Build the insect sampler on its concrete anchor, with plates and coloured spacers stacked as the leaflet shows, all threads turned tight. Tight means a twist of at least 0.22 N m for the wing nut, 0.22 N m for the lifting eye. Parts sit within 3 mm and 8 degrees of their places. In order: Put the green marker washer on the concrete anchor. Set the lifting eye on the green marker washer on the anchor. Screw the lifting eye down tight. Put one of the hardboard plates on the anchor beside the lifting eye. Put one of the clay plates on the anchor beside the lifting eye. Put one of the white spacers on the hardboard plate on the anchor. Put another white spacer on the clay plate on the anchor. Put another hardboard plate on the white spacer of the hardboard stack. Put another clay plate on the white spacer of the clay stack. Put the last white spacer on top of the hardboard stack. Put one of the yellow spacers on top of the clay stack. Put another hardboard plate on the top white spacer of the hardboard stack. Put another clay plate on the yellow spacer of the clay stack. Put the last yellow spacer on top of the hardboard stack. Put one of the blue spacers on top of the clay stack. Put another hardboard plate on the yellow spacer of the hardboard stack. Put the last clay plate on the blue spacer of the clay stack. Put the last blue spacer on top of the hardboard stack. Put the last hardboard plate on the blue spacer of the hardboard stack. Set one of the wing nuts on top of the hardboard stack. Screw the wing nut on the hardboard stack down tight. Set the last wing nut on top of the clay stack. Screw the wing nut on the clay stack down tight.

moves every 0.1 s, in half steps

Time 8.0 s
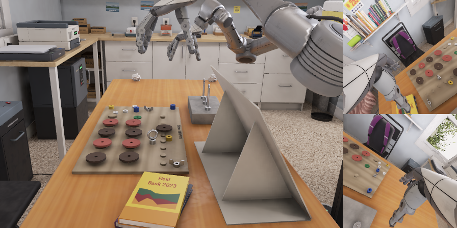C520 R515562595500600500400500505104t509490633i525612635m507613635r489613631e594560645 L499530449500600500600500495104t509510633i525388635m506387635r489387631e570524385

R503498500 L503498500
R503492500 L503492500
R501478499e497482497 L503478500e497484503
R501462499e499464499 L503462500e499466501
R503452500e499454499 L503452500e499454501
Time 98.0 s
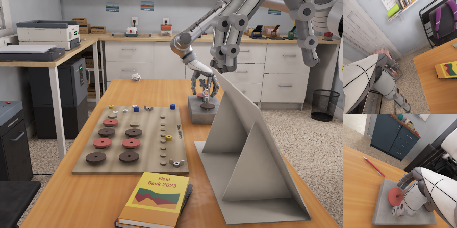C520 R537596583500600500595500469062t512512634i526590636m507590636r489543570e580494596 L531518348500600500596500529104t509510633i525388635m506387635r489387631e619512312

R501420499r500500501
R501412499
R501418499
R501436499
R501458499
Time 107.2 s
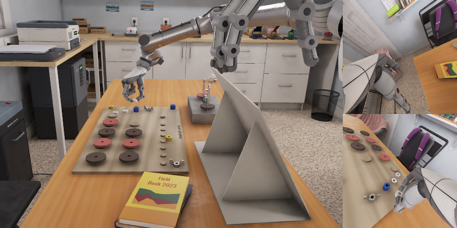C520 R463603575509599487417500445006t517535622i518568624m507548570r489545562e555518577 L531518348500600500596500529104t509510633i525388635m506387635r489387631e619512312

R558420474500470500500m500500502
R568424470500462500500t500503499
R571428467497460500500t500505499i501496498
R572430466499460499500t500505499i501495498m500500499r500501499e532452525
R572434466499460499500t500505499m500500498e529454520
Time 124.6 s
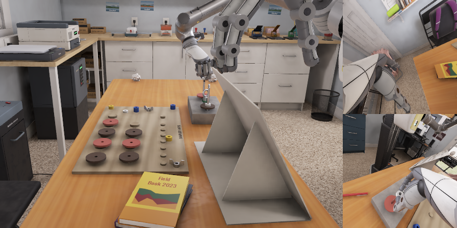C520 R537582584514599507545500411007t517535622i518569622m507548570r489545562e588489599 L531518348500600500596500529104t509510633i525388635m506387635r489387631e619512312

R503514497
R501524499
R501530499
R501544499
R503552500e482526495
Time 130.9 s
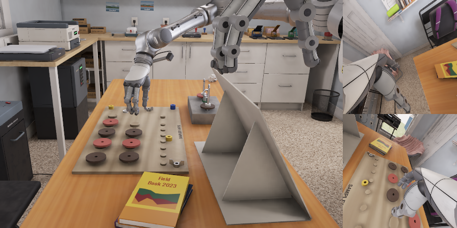C520 R473591506502600500458501409065t512510634i526591636m507592635r489544572e551510574 L531518348500600500596500529104t509510633i525388635m506387635r489387631e619513312

R473540465500514506500
R489534485
R499518499
R501506499
hold
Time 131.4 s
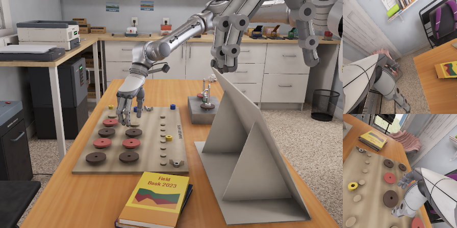C520 R469597501500600500453500412065t512510634i526591636m507592635r489544572e548514569 L531518348500600500596500529104t509510633i525388635m506387635r489387631e619512312

hold
hold
hold
hold
R503514497
R505530493
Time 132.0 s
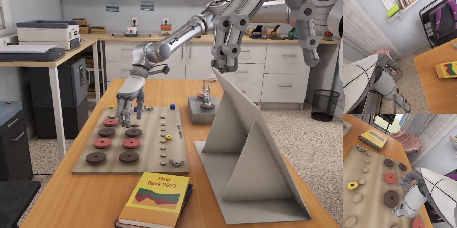C520 R469600501500600500453500412065t512510634i526591636m507592635r489544572e547515569 L531518348500600500596500529104t509510633i525388635m506387635r489387631e619512312

R505538493
R503536494
R503532497
R504524499
R503512500
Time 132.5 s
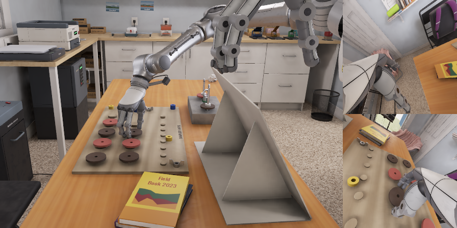C520 R470608500500600500453500412065t512510634i526591636m507592635r489544572e547520567 L531518348500600500596500529104t509510633i525388635m506387635r489387631e619512312

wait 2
Rt500501500i500499500m500498500
R503498500t501505500i500495500m500495500
Rt501508500i500492500m500492500
Rt502510500i500490500m500490500
Rt502511500i500489500m500489500
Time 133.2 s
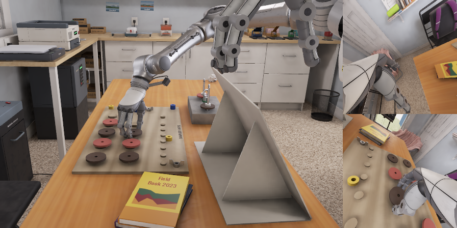C520 R470609500500600500453500412053t513516634i526585636m507585635r489544572e547521567 L531518348500600500596500529104t509510633i525388635m506387635r489387631e619512312

Rt500502500i500499500m500499500
Rt500509499i499498499m500499499r500500498
Rt501515498i499496499m500497498r500500497
Rt501515498i499494499m500494498r500500497
Rt501515498i499491499m500491498r500500497
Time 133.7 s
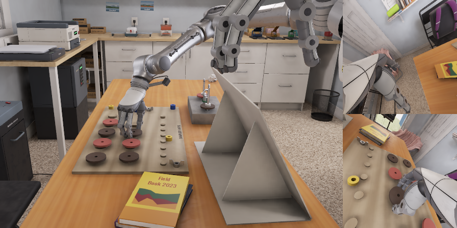C520 R470609500500600500453500412051t513517634i526585636m507584635r489544569e547521567 L531518348500600500596500529104t509510633i525388635m506387635r489387631e619512312

Rt501515498r500500497
Rt501515498r500500497
Rt501516498r500500497
R501496499t501516498r500501497
R501484499t501516498m500493499r500501497
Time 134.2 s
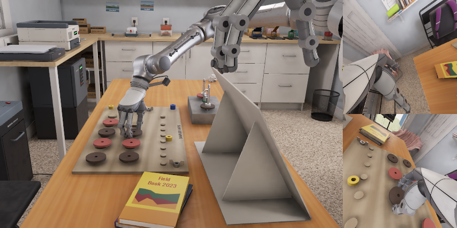C520 R470608500500600500453500412050t513517634i526584636m507583635r489544564e547521567 L531518348500600500596500529104t509510633i525388635m506387635r489387631e619512312

R503468500t501516498r500501497
R508446503500498500500t501516498e498468507
R515428508500494500500t501515498r500501498
R539420521500486500500t501515498
R564420537501476499500t501515498r500502499
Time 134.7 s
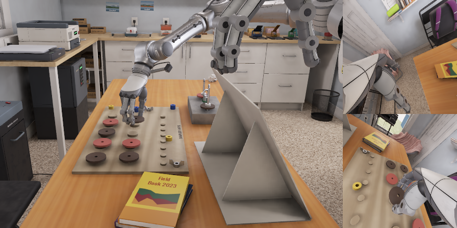C520 R473595502499600500457500410051t513517634i526584636m507584636r489546561e550512572 L531518348500600500596500529104t509510633i525388635m506387635r489387631e619513312

R577424546501468499500t501516498
R580426548499466499500t501516498
R582432547500466497500t501516498e549456544
R583436549500466497500t501515498e551452540
R587440550500464497500t501515498
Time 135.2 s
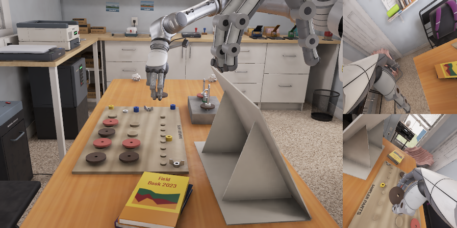C520 R493577514498600500485500401050t513517634i526584636m507584636r489547560e564499586 L531518348500600500596500529104t509510633i525388635m506387635r489387631e619512312

R593448553500462497500t501515498
R595458556499462496500t501516498
R597468558499460496500t501516498
R598478556500458497500t501515498m500492498
R598486556500460497500t501515498
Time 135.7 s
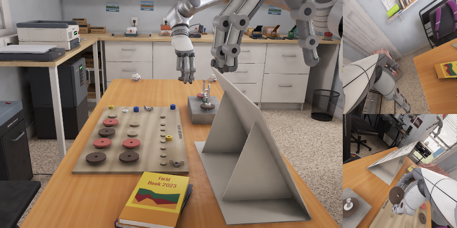C520 R514567527498600500516500401050t513517634i526584636m507584636r489547560e580489595 L531518348500600500596500529104t509510633i525388635m506387635r489387631e619512312

R594494555502462496500t501515498
R584498550502466496500t501516498
R564502537500474497500t501516498
R543502523500482497500t501516498
R522500509t501516497
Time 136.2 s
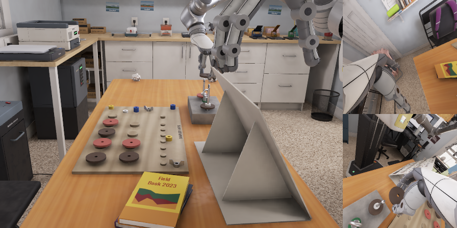C520 R535566540499600500544500410050t513517634i526584636m507583635r489547560e591482598 L531518348500600500596500529104t509510633i525388635m506387635r489387631e619512312

Rt501516497
Rt501516498
R503498500t501515498
Rt501515498
Rt501516498
Rt501516498
Rt501516498
Rt501516498
Rt501516498
R501500501t501516498
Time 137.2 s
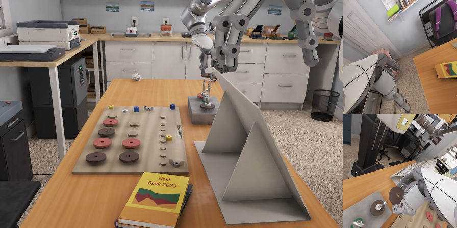C520 R536567540500600500545500411050t513517634i526584636m507583635r489547560e591482598 L531518348500600500596500529104t509510633i525388635m506387635r489387631e619512312

R505508512t501516498
R508516523t500516498
R509520524t500516498
R508522520t500516498
R507524513t500516498
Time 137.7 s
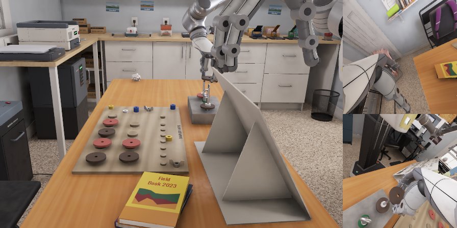C520 R537571545500600500545500411050t513517634i526584636m507583635r489547560e592482599 L531518348500600500596500529104t509510633i525388635m506387635r489387631e619512312

R504522504t500516498
R501518499t500516498
R501512499t500516497
R503508500t500516497
R503506500t500516498
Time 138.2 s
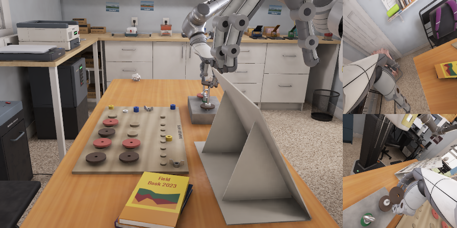C520 R537576546500600500545500411050t513517634i526584636m507583635r489547560e591483599 L531518348500600500596500529104t509510633i525388635m506387635r489387631e619512312

Rt500515498
Rt500515498
Rt500516498
Rt500516498m500493498
R501500499t500516498
R503508500t500516498
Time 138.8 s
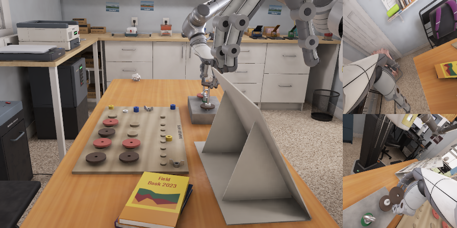C520 R537576546500600500545500411050t513517634i526584636m507583635r489547560e591484599 L531518348500600500596500529104t509510633i525388635m506387635r489387631e619512312

R503516500t500516498
R501524499t500516498
R501534499t500516498
R503548500t500516498
R503558500t500516498
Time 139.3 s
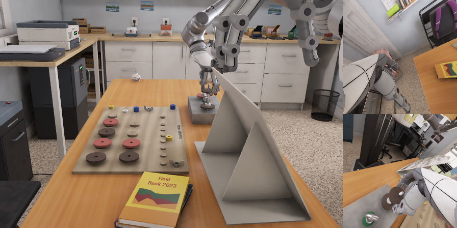C520 R537585546500600500545500411050t513517634i526584636m507583635r489547560e588488599 L531518348500600500596500529104t509510633i525388635m506387635r489387631e619512312

R501554499t500516498e472526493
R503544500t500516498e479520495
R501526499t500516498
R504514499t500512498i499494499m500495499
R503504500t500504500i500498500m500498500
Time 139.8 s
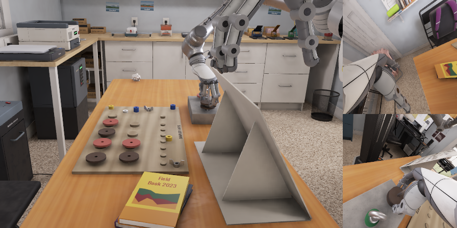C520 R537595546500600500545500411051t513517634i526584636m507583635r489547560e584492598 L531518348500600500596500529104t509510633i525388635m506387635r489387631e619512312

R503500500t500499500i500501500m500501500
hold
Ri500501500m500501500
Rt500499500i500501500m500501500
Rt500497500i500503500m500503500
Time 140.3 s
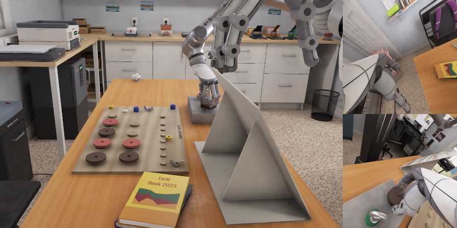C520 R537595546500600500545500411054t513515634i526586636m507585635r489547560e584492598 L531518348500600500596500529104t509510633i525388635m506387635r489387631e619512312

Rt499495500i500504500m500504500r500499503
Rt500497500r500497507
Rt500499500m500502500r500497507
R501494499t500501500r500498507
R501480499
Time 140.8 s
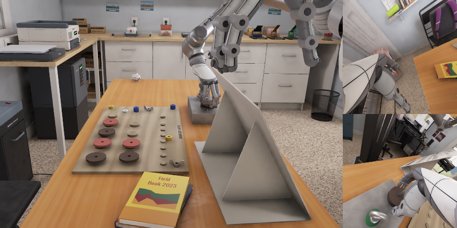C520 R537595546500600500545500411062t512511634i526589636m507589635r489544568e584492598 L531518348500600500596500529104t509510633i525388635m506387635r489387631e619512312

R501462499r500500503
R503436500
R501414499t500498500i500502500m500502500r500500501
R497400494
R489402485m500502500
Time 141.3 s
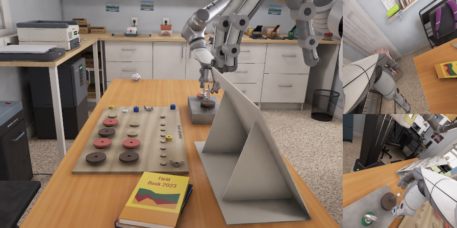C520 R537578545499600500545500411064t512511634i526591636m507591635r489544571e590484599 L531518348500600500596500529104t509510633i525388635m506387635r489387631e619512312

R465426465500502500500
R440458441499504499500
R425480428499506499500
R422492422500506500500
R425498422500506500500e419542463
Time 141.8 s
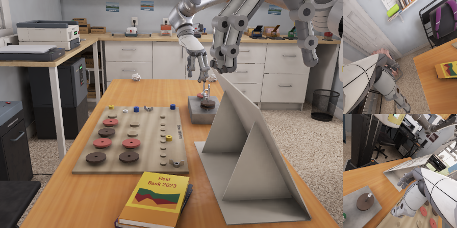C520 R522567531500600500542500409065t512510634i526591636m507592635r489544571e579490595 L530518348500600500596500529104t509510633i525388635m506387635r489387631e619512312

R427504423500506500500
R425512425500506503500
R425522425500506503500
R427530426500506503500
R428536428
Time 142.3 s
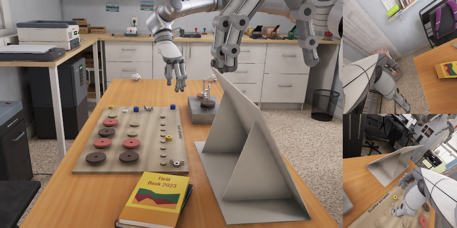C520 R502571512501600500537500407065t512510634i526591636m507592635r489544571e559501582 L531518348500600500596500529104t509510633i525388635m506387635r489387631e619512312

R431542431500504503500e431546431
R431544431500506503500e435540424
R431544431500506503500e438542418
R432546432500506503500e444544413
R431546431500506503500
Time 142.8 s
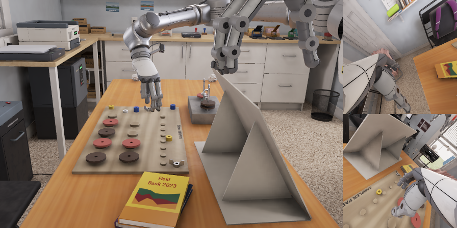C520 R484583493501600500533499406065t512510634i526591636m507592635r489544571e543513562 L531519348500600500596500529104t509510633i525388635m506387635r489387631e619513312

R432544432501506504500
R442550440501504504500
R450548451501504504500
R470542470
R489534488500502503500
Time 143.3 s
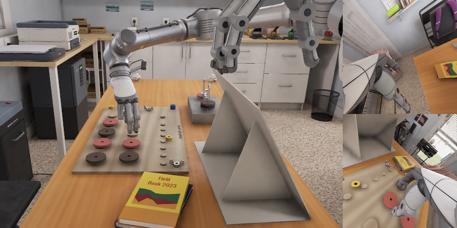C520 R469595479501600500529500404065t512510634i526591636m507592635r489544571e534523539 L531519348500600500596500529104t509510633i525388635m506387635r489387631e620512312

R499518499
hold
hold
hold
hold
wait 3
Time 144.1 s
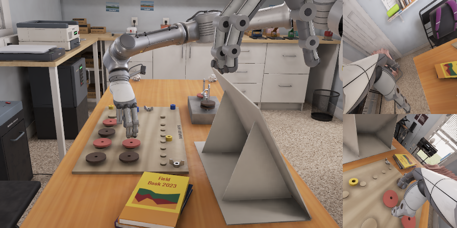C520 R469597479500600500529500404065t512510634i526591636m507592635r489544571e534524538 L531518348500600500596500529104t509510633i525388635m506387635r489387631e620512312

hold
R504498502
hold
R503498503
hold
hold
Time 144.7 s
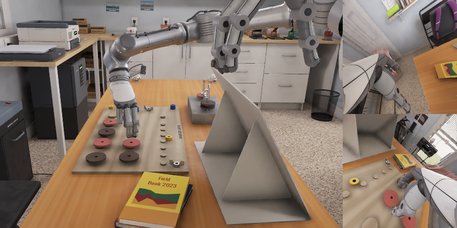C520 R469597479500600500529500404065t512510634i526591636m507592635r489544571e534524539 L531518348500600500596500529104t509510633i525388635m506387635r489387631e620512312

R507516499
R510532499
R510540499e498520483
R506536500
R504528499
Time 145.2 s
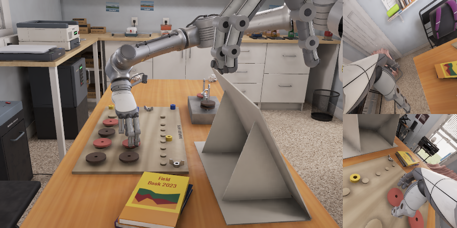C520 R470606479500600500529500404065t512510634i526591636m507592635r489544571e534528537 L531518348500600500596500529104t509510633i525388635m506387635r489387631e620512312

R504524502
R504512502
hold
R503498500
Rt500501500i500499500m500498500
R503498500t501505500i500495500m500495500
Rt501508500i500492500m500492500
